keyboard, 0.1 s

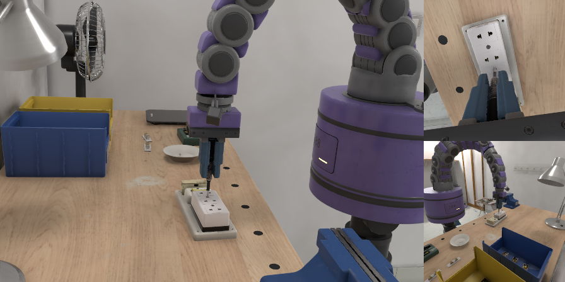R 16 332 884, -1 100 0, -98 -1 -18, 14. Base. Camera 443, 2 29 96, 100 -6 0

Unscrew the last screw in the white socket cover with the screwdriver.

> w1 q11 x9
